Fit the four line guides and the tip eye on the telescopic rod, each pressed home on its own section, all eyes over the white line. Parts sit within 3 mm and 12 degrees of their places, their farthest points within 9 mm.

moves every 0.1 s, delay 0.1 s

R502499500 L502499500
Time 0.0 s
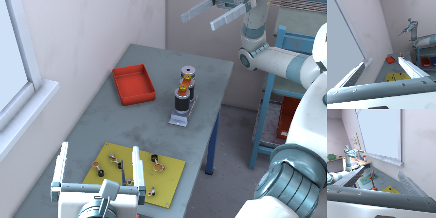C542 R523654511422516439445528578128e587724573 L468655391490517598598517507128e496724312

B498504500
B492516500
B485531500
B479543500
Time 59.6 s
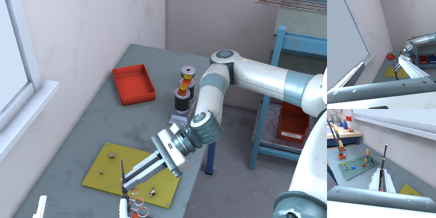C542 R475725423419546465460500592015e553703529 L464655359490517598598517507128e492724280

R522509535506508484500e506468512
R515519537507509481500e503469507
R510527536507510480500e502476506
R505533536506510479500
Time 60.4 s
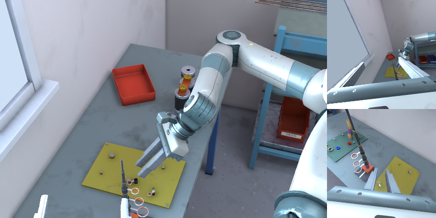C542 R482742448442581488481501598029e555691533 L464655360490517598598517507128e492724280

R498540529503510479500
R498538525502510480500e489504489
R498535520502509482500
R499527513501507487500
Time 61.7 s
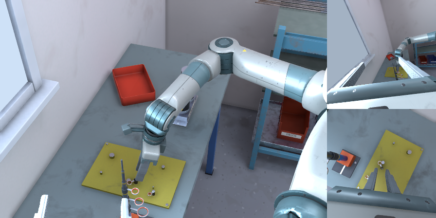C542 R480763460474597499499500600029e550694528 L464655359490517598598517507128e492724281

R499514500
R498517500
R499516501
R499512501
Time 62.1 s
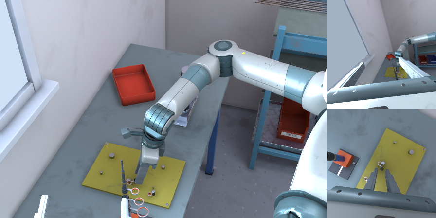C542 R479768460474597499499500600029e550698527 L464655359490517598598517507128e492724281

R500507500
R500504500
hold
hold
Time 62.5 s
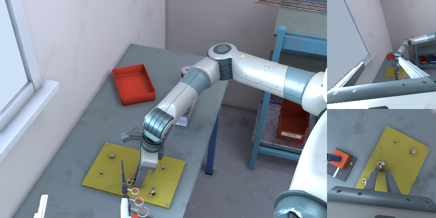C542 R479771460474597499499500600029e550699526 L464655359490517598598517507128e492724281

R501499500500500500471
hold
hold
hold
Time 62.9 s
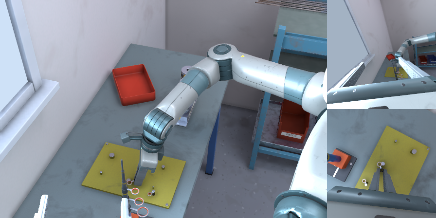C542 R478771460474597499499500600012e550699526 L464655359490517598598517507128e492724281

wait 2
R501495500
R501491500
R501483499500497500500
R502477499500494500500
R501471498500489500500
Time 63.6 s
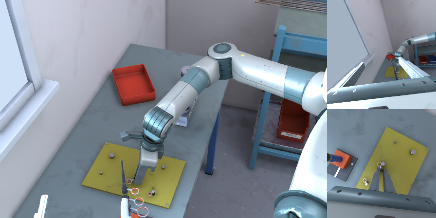C542 R478769460474597499498500600012e550698526 L464655359490517598598517507128e492724281

R501468496500484500500
R501467495500480500500
R500466494500478500500
R500467493500477500500e500478502
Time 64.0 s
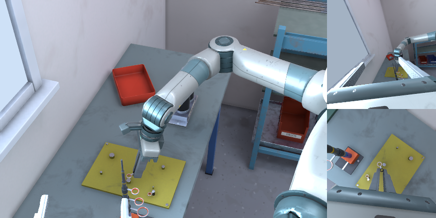C542 R478757459475597494478500597012e550690528 L464655359490517598598517507128e492724281

R500467491500477500500
R500467490500476500500
R500468489500476500500
R500469489500476500500
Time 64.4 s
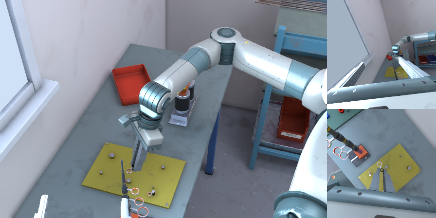C542 R478746456478597488451500587012e549682528 L464655359490517598598517507128e492724280

R500470488499477500500
R500470488499477500500
R499470488500476500500
R500469489500476500500
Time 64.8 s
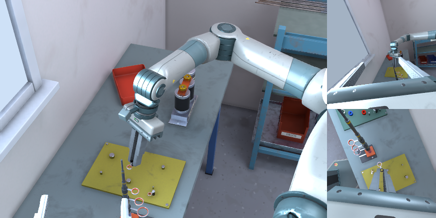C542 R477737452481597482431500573012e548679526 L464655359490517598598517507128e492724280

R500468489500476500500
R499467489500477501500
R499468489500477500500
R499468489500477500500
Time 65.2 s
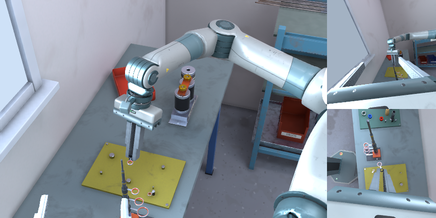C542 R477725448488597477412500547012e544673521 L464655359490517598598517507128e492724280

R500469488500476500500
R500470487500476500500
R500471487500476500500
R499471487500477500500
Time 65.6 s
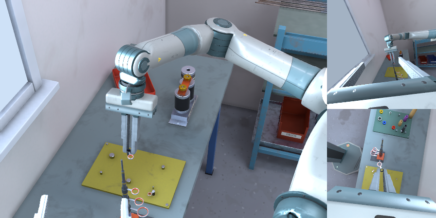C542 R476715443495597475402500520012e540668515 L464655359490517598598517507128e492724280

R499472486500477501500
R499470486500476501500
R499468487500476501500
R498468487500476500500
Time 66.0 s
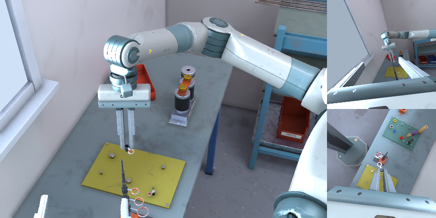C542 R475705439502597474400500491012e536663507 L464655359490517598598517507128e492724280

R498471485500477500500e488474468
R497477482500477500500e490472467
R498483480500477500500e490476466
R497491478500477501500e489483465
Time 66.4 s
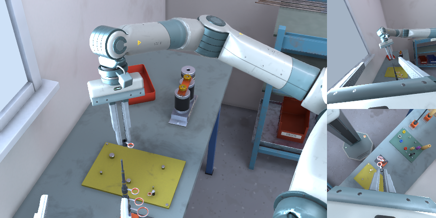C542 R474695433510597476407500463012e532655496 L464655359490517598598517507128e492724280

R497496477500477501500e489487464
R498501480500479501500e491489468
R499504483500483500500e494491473
R500505490500489500500e496495482
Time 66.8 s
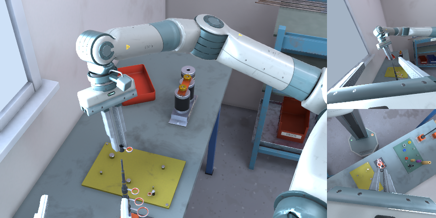C542 R472694425516597479420500440012e529650486 L464655359490517598598517507128e492724280

R500505494500494501500
hold
hold
hold
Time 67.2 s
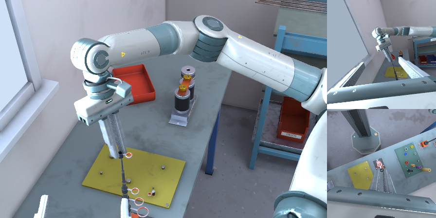C542 R472696423517597481425500434012e529650484 L464655360490517598598517507128e492724280

hold
R502503500
R502509500
R502520501
R502529501
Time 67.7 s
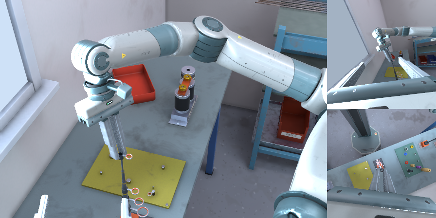C542 R472697423517597481425500434012e529650484 L464655359490517598598517507128e492724280

R502534501
R502534500
R502533500
R501533500500500500500
